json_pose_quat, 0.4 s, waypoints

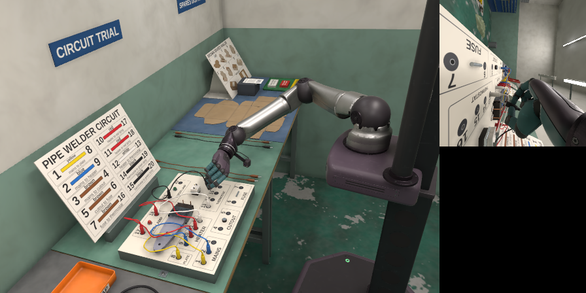R 508 295 880, 45 73 -52, -71 64 29, 0, tips 19 35 106, 19 55 108, 7 45 64, -10 43 57, -22 41 52. Base. Camera -59 1083 1591, 46 -73 -50, -86 -50 -7
{"arm": {"position": [0.508, 0.295, 0.880], "rotation": [0.381, -0.290, 0.822, 0.309], "gripper": 0.000, "thumb": [0.019, 0.035, 0.106], "index": [0.019, 0.055, 0.108], "middle": [0.007, 0.045, 0.064], "ring": [-0.010, 0.043, 0.057], "little": [-0.022, 0.041, 0.052]}, "base": [0.000, 0.000, 0.000]}

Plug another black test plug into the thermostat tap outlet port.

{"arm": {"position": [0.504, 0.301, 0.865], "rotation": [0.430, -0.350, 0.806, 0.208], "thumb": [0.019, 0.039, 0.104], "index": [0.020, 0.050, 0.105]}}
